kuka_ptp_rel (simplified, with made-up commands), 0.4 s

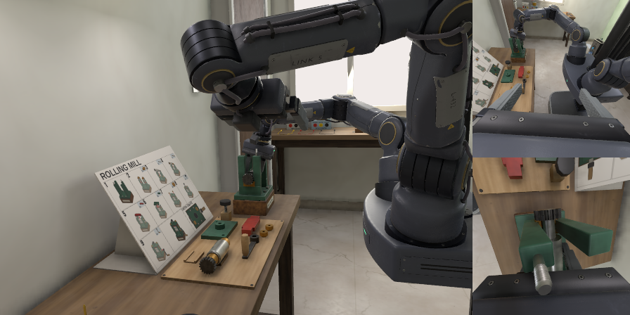R joints 54 61 77 91 94 -75 -56, 558 -311 130, 27 1 -96, 96 -1 27, 39. L joints 66 21 41 74 21 115 65, 358 349 389, -15 -87 -47, -99 16 2, 110. Torso joints 503. Base. Camera 232 996 459, 28 -94 -19, -96 -27 -5

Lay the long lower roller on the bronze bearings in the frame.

R: PTP_REL {A1 0.15, A2 0.80, A3 -1.02, A4 0.37, A5 -0.94, A6 1.08, A7 0.38}
R: GRIP(29.6)
L: PTP_REL {A1 -0.06, A2 0.05, A3 0.00, A4 -0.06, A5 -0.01, A6 -0.01, A7 0.07}
